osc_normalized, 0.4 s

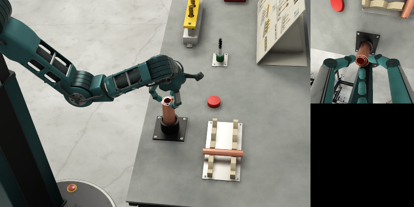R 454 278 158, -18 9 -98, -1 -100 -9, 37, tips 0 -27 152, 23 13 152, -24 14 153. Base. Camera 1096 -691 1308, -41 57 -71, 86 51 -8

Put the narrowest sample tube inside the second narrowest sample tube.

[0.023, -0.013, 0.053, -0.010, -0.036, 0.035, 0.50, 0.000, 0.006, -0.003, 0.000, 0.000, 0.000, 0.008, -0.005, 0.000, 0.000, 0.000, 0.000]
